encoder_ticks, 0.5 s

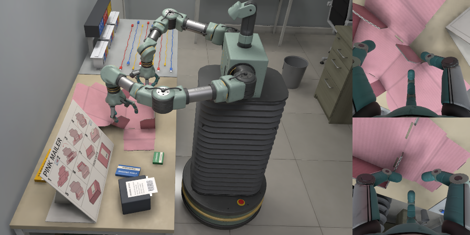R joints 100 23 -108 99 -111 93 -48, 496 -96 63, 0 -4 -100, 6 -100 5, 46, tips 0 -30 131, 27 16 133, -28 16 133. L joints 89 24 -84 63 -131 120 74, 609 187 90, -7 -1 -100, 24 97 -3, 83, tips 0 32 147, 73 -42 140, -28 -16 147. Torso joints 289. Base. Camera 339 1412 1105, 0 -77 -64, -100 -2 3
3189,2313,825,3170,781,3105,1502,46,0,-30,131,27,16,133,-28,16,133,3057,2321,1093,2761,553,3411,2889,83,0,32,147,73,-42,140,-28,-16,147,289,0,0,2048

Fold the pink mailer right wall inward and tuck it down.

3184,2304,814,3165,774,3108,1506,49,0,-33,135,28,16,133,-28,16,133,3038,2319,1096,2758,549,3393,2899,91,0,32,146,84,-49,136,-27,-16,146,289,0,0,2048
